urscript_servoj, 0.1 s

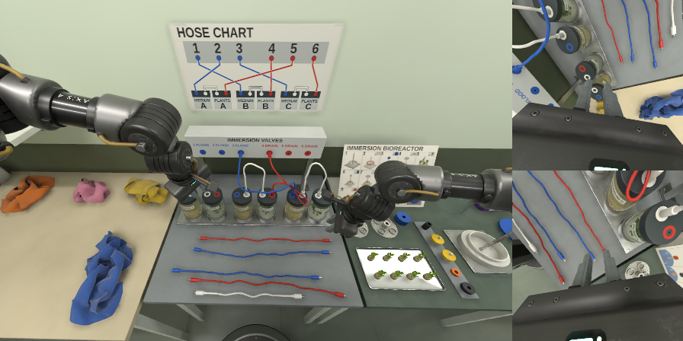R joints 81 50 -104 120 -58 -23 82, 464 -257 183, 23 19 -96, 93 -33 15, 21. L joints 109 27 -111 124 -70 -11 55, 500 173 323, 31 -4 -95, -72 65 -26, 21. Torso joints 884. Base. Head 0 45. Camera 132 0 783, 71 0 -70, 0 -100 0
servoj([1.4185, 0.8656, -1.8142, 2.0931, -1.0177, -0.3953, 1.4366]) # right
rq_move(206) # right
servoj([1.9010, 0.4629, -1.9451, 2.1608, -1.2163, -0.1908, 0.9558]) # left
rq_move(207) # left
set_torso([0.884])
set_base([0.000, 0.000, 0.0000])
set_head([-0.0012, 0.7817])

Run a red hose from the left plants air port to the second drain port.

servoj([1.4461, 0.7804, -1.8511, 2.0159, -1.1189, -0.3461, 1.4176]) # right
servoj([1.8043, 0.4141, -1.9973, 2.0920, -1.2416, -0.2122, 1.1044]) # left
set_base([0.000, 0.000, -0.0003])
